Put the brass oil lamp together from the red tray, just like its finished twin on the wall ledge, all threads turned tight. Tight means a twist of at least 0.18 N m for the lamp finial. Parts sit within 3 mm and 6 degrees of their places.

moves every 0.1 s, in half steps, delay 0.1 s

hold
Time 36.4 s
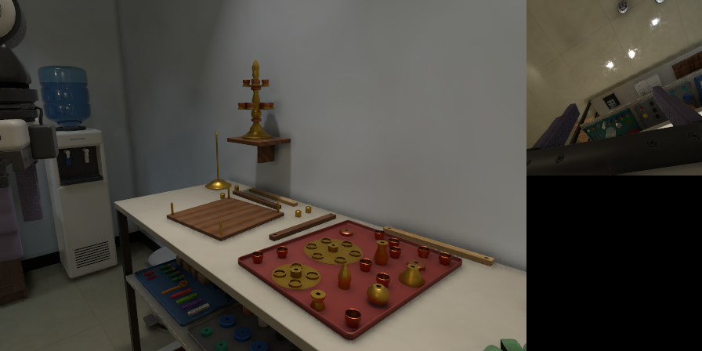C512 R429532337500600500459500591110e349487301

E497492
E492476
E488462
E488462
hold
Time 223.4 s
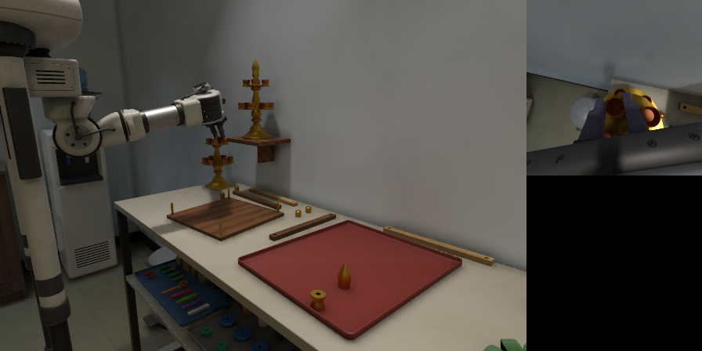C512 R452537625522586545590500457027e455500511

R495452488
R488444477
R486450472
R487464474
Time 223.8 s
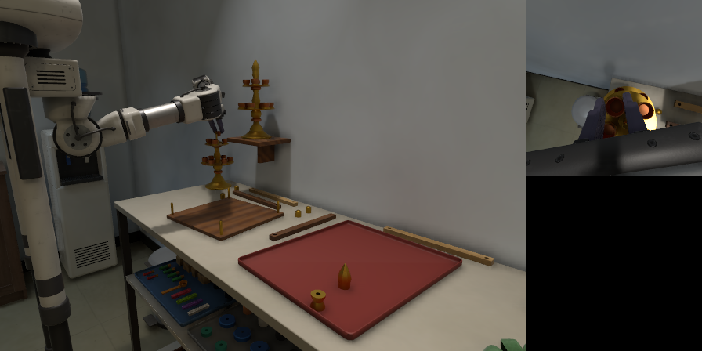C512 R450527622522587545590500457027e455496509

R492480486e501482489
hold
hold
hold
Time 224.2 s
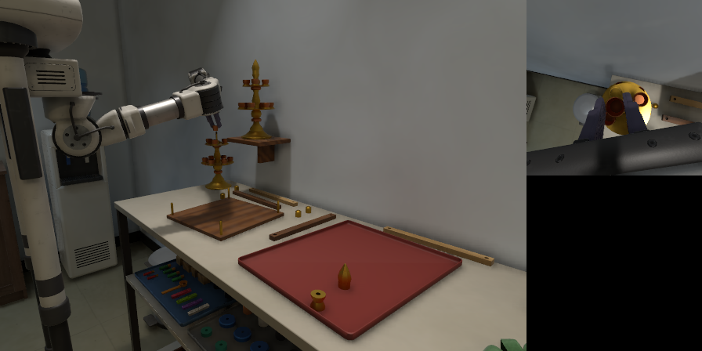C512 R449524619522587545590500457027e455493508

R505516512
R510532524
R514546528
R512548525
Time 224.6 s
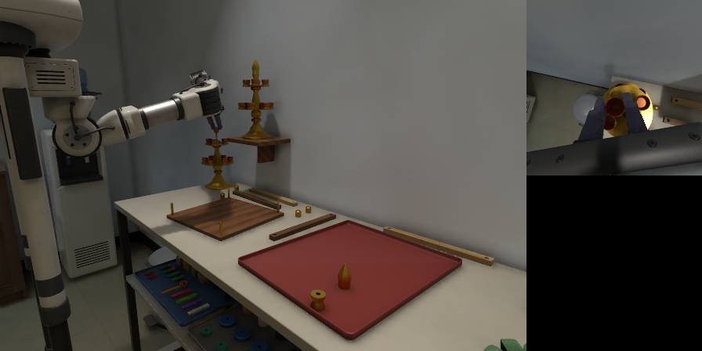C512 R450528622521587545590500457027e454497510

R506542515
R502534505
R500524500
R500518500
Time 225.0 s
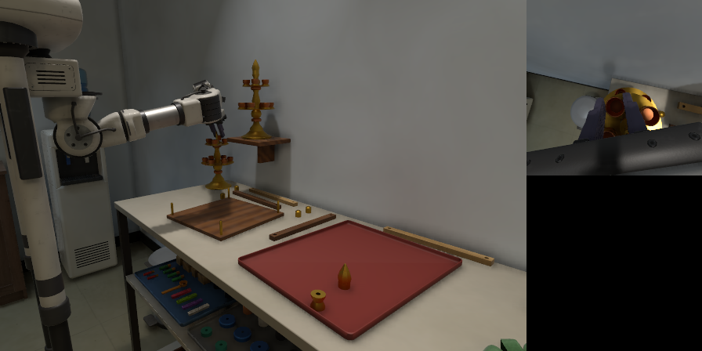C512 R451536625522587545590500457027e455501511

R500510500
hold
hold
hold
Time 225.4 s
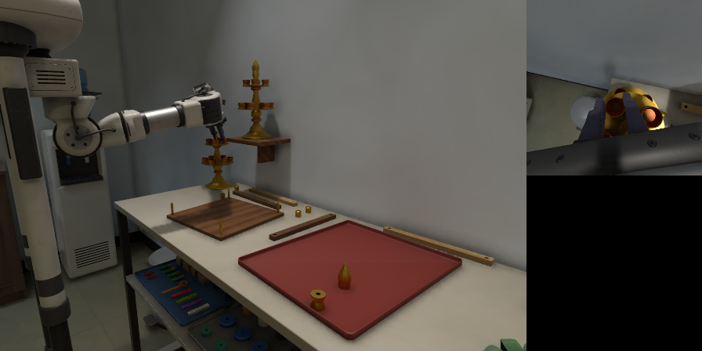C512 R451538625522587545590500457027e455502511

R500502500500500500510
hold
hold
hold
hold
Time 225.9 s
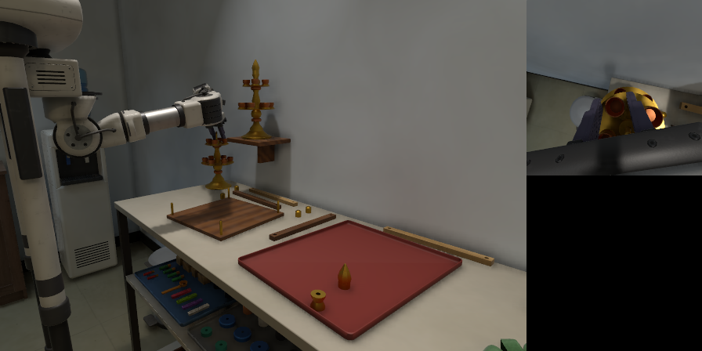C512 R451538625522587545590500457037e455502511

hold
R500486500
R500462500e494472499
R501440489500504500500
R505428471500510500500
